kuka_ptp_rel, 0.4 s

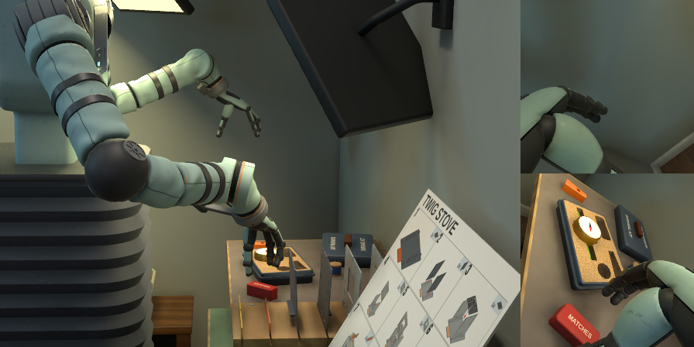R joints 24 49 -55 108 55 -51 21, 374 -140 62, 0 0 -100, 63 77 0, 58, tips 13 4 105, 18 74 105, 3 75 106. L joints -7 41 33 100 78 -90 12, 352 557 188, 0 0 -100, -100 -8 0, 81, tips 13 10 103, 18 -89 104, 3 -89 105. Torso joints 357. Camera 286 -1657 568, 5 98 -21, 100 -5 1

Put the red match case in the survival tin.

R: PTP_REL {A1 -1.21, A2 -2.69, A3 -1.07, A4 -5.38, A5 -2.54, A6 4.46, A7 -3.19}
R: GRIP(40.6)
R: SET_thumb({thumb_x -0.4, thumb_y 5.2, thumb_z 0.1})
R: SET_index({index_x 0.0, index_y -5.6, index_z 0.1})
R: SET_middle({middle_x 0.5, middle_y -5.2, middle_z 0.1})
